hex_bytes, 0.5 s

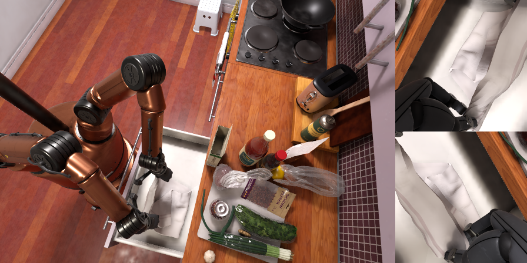R -156 962 3, -46 89 3, 89 46 -5, 1, tips 13 29 105, 17 43 106, 4 43 105, -10 38 102. L -115 958 176, -43 88 19, -81 -47 35, 0, tips 13 -31 105, 14 -45 106, 5 -38 53, -9 -36 47. Camera 1833, 5 93 37, 100 -6 0

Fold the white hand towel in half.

7FB7C36146BE878784FFF8008008008008008008008008008008008007EE88559D951792975FFF800800800800800800800800800800800800
